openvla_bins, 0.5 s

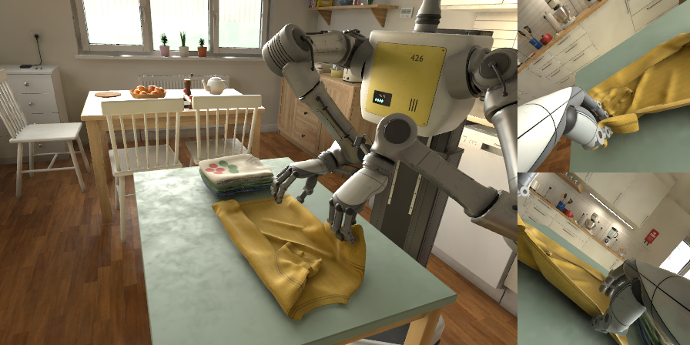R 83 82 953, -47 86 20, -80 -33 -50, 43, tips 14 21 134, 24 81 135, 6 81 135, -11 81 132. L 193 129 736, 7 88 47, 84 -31 46, 0, tips 18 -48 132, 25 -63 135, 6 -61 134, -11 -58 131. Camera 489, 5 -91 -41

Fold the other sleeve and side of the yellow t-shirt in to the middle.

120 123 138 128 128 128 108 128 128 128 128 128 128 128 128 128 128 128 128 128 128 128 128 128 128 0 128 128 128 128 128 128 128 128 128 128 128 128
